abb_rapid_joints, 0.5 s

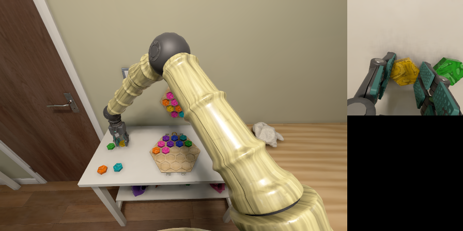R joints 121 -12 32 82 -32 -45 62, 771 168 27, 1 0 -100, 20 98 0, 43. Torso joints 595. Base. Head -13 36. Camera 135 -20 659, 79 -18 -59, -22 -97 0
MoveAbsJ [120.7,-11.6,32.1,81.8,-32.0,-44.9,61.7], vmax, fine, tool0;
g_MoveTo 43.3;
Set_torso [595.5];
Set_base [0.0,0.0,0.0];
Set_head [-13.0,36.3];

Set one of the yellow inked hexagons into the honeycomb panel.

MoveAbsJ [124.0,-9.3,33.2,85.0,-32.4,-45.8,61.8], vmax, fine, tool0;
g_MoveTo 35.5;
